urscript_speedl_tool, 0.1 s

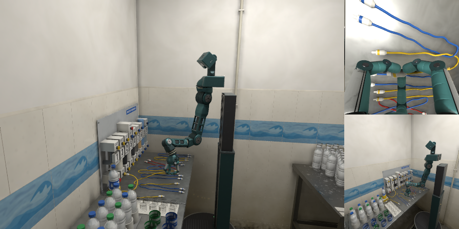R -9 766 1508, -18 98 -7, -92 -14 36, 11, tips 0 -11 135, 10 6 135, -17 10 136. Base. Camera 849, 0 20 98, 100 -1 0

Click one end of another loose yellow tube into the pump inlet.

speedl(in_tool([0.066, 0.116, 0.022, -0.40, 0.32, -1.07]), a=5)
rq_move(254)
set_thumb([0.000, -0.010, 0.010])
set_index([0.010, 0.010, 0.021])
set_middle([-0.020, 0.000, 0.020])
set_base([0.000, 0.000, 0.00])
